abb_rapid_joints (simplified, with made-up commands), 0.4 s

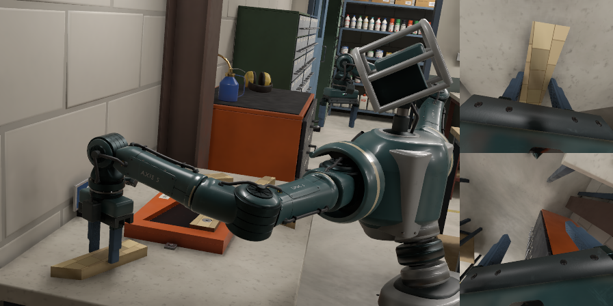R joints 148 60 -128 93 -63 104 -125, 416 -376 183, 0 0 -100, 47 88 0, 110. L joints 92 96 -80 77 87 -102 74, 309 654 29, 0 0 -100, -100 -6 0, 49. Torso joints 257. Base. Camera -512 1267 509, 63 -74 -24, -74 -66 10
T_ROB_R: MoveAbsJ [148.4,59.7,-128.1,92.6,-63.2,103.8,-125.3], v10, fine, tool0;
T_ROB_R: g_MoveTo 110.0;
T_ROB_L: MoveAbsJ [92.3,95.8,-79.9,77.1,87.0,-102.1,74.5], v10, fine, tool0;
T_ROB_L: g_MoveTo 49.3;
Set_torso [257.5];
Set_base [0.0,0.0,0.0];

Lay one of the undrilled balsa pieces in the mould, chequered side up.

T_ROB_L: MoveAbsJ [92.8,95.3,-78.4,77.0,86.4,-104.0,73.2], v20, fine, tool0;
T_ROB_L: g_MoveTo 43.6;
Set_base [-0.1,-0.1,0.0];
